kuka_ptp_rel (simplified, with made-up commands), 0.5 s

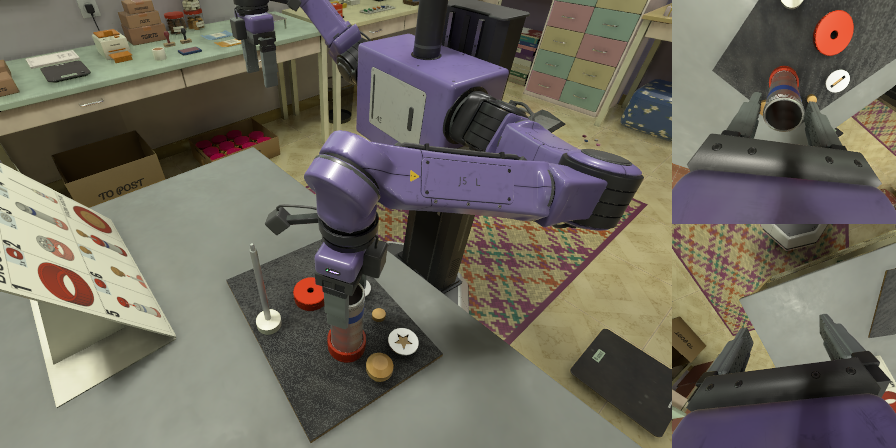R joints 154 39 60 104 99 118 -165, 397 -150 259, 0 0 -100, 0 100 0, 94. L joints 118 65 76 89 -33 -127 -165, 516 392 130, 0 0 -100, -81 -58 0, 61. Torso joints 585. Base. Camera 699 669 561, -39 -65 -66, -85 52 -1

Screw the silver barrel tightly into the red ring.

L: PTP_REL {A1 8.53, A2 -1.53, A3 -11.42, A4 -0.26, A5 0.76, A6 5.53, A7 54.76}
